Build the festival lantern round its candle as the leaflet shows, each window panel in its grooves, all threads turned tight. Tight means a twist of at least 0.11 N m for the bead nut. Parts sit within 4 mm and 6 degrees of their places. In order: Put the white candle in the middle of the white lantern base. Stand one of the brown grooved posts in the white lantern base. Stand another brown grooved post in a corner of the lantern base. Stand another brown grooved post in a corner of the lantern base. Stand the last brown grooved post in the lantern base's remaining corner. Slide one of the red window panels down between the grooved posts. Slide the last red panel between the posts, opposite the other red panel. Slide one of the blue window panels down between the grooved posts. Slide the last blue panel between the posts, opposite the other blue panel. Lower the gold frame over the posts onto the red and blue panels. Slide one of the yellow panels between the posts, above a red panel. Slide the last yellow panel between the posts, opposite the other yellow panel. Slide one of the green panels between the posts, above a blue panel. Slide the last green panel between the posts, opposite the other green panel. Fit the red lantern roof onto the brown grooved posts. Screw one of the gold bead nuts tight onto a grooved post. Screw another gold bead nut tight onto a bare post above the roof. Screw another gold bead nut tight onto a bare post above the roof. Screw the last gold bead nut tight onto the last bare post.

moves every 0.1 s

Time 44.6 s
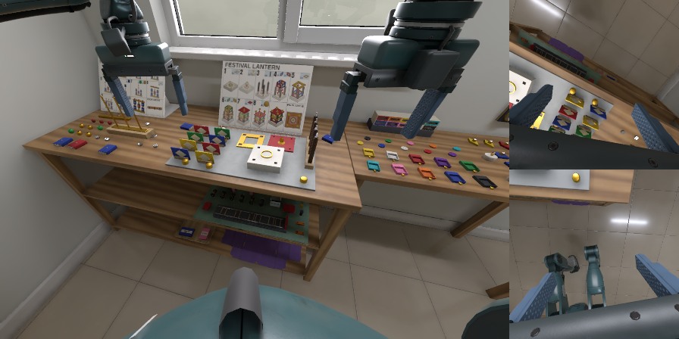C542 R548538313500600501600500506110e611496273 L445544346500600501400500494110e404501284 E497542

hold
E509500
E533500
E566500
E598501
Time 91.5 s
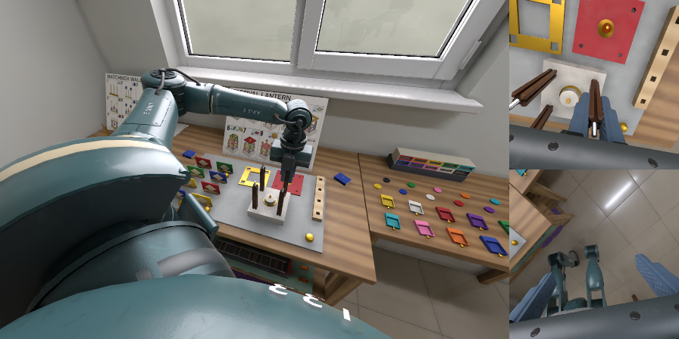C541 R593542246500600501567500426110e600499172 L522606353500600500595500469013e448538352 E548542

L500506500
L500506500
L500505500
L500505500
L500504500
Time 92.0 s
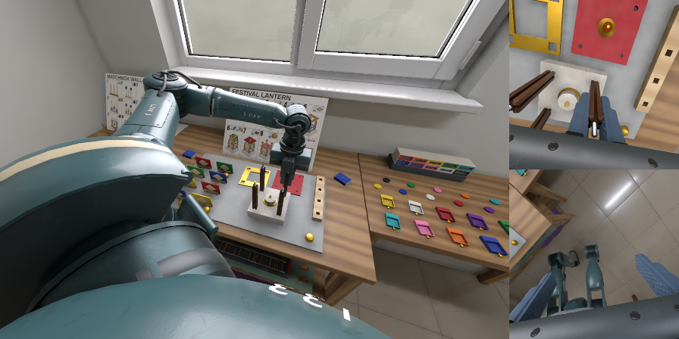C541 R593542246500600501567500426110e600499172 L522609353500600500595500469013e448539352 E548542

hold
hold
L500500500500500500514
hold
hold
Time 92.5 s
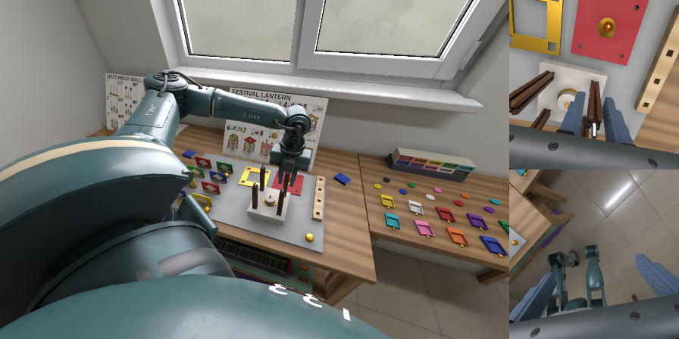C541 R593542246500600501567500426110e600499172 L522609353500600500595500469028e448539352 E548542

hold
hold
hold
L500494500
L500485500
L500472500
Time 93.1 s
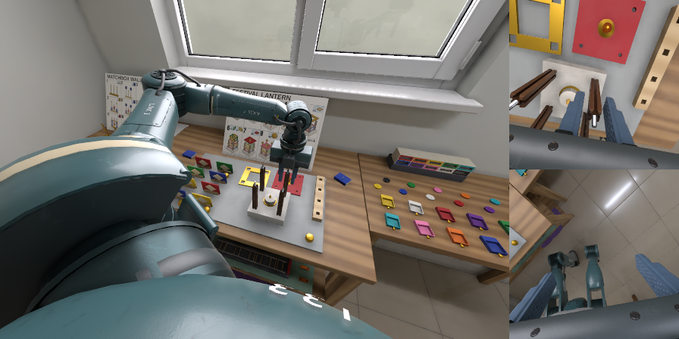C541 R593542246500600501567500426110e600499172 L522605353500600500595500469027e448539352 E548542

L500460501e496484498
L500454501
L499455500
L493465501500504500500
L485478503500511500488
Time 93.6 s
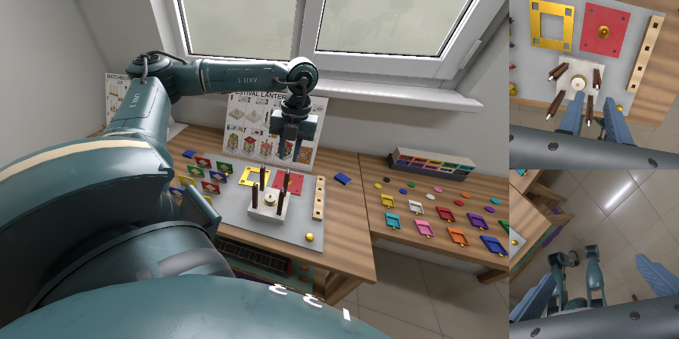C541 R593541246500600501567500426110e600499172 L520584354501600500594499466027e445531350 E548542

L470494505500520500500
L457508507500529500500
L448520508500535500500
L444528509500538500500
L443533509500539500500
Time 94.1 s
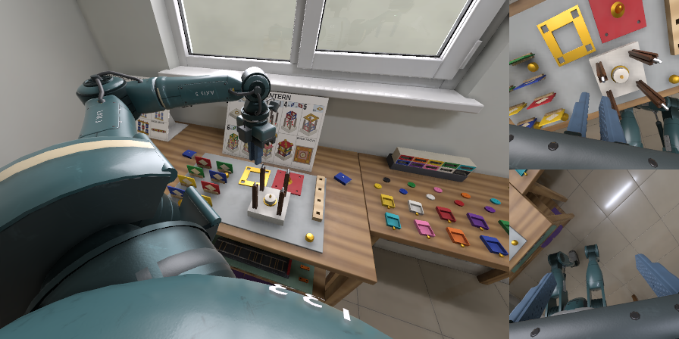C541 R593541246500600501567500426110e600499172 L494591358501600500557499418015e423539342 E548542

L443535509500539500500
L442536509501540500500
L443535509501539500500
L447533508500537500500
L453529508500533500500e479506472
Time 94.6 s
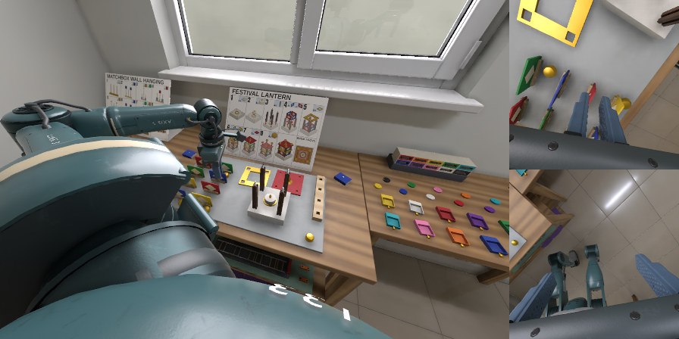C541 R593541246500600501567500426110e600499172 L463610362501600500489500401015e401545323 E548542

L466521506501524500500e486504480
L479513503501515500500e493504488
L490506501500508501500e497503495
hold
L500500500
hold
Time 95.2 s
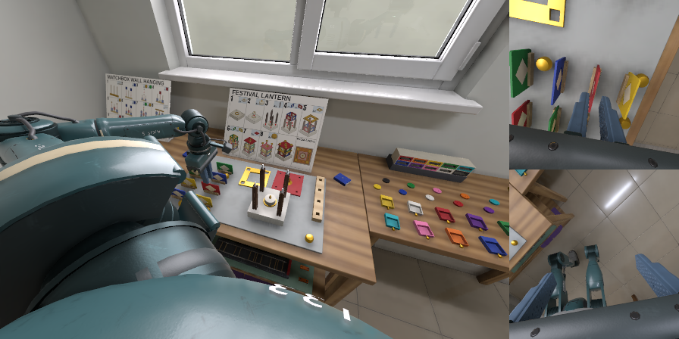C541 R593542246500600501567500426110e600499172 L455616364500600500469500405015e397548317 E548542

L500500500
L501503500
L501508500
L501515500
L500519500
